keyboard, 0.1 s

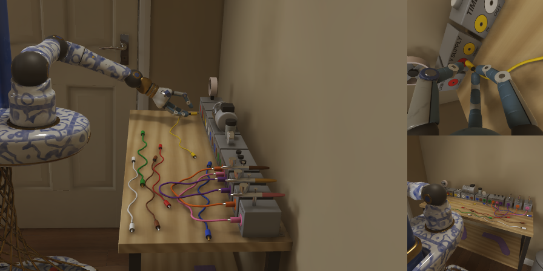R -37 614 1906, 85 53 5, -53 85 -2, 17, tips 0 -32 146, 12 3 148, -4 3 148. Base. Camera 660, 2 35 94, 100 -6 0

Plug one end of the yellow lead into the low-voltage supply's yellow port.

> d1 f1 s6 e1 j1 x14
